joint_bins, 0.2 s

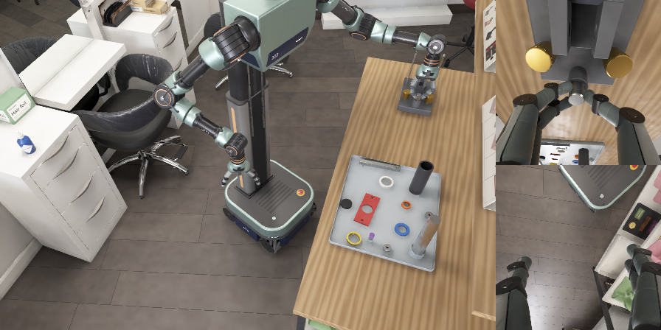R joints -49 31 119 22 -68 -34, 159 -338 816, 0 0 -100, 64 77 0, 126, tips 0 -75 146, 12 74 147, -12 74 147. L joints 18 41 68 -127 90 10, 495 490 935, 8 -24 -97, 92 40 -2, 13, tips 0 15 145, 12 -16 147, -12 -14 146. Torso joints 850. Base. Camera 937 -986 2129, -48 43 -77, 72 69 -6

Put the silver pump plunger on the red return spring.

128 128 128 128 128 128 255 128 128 128 128 128 128 128 128 128 128 130 131 130 130 130 33 128 132 129 128 124 129 128 125 129 128 128 128 128
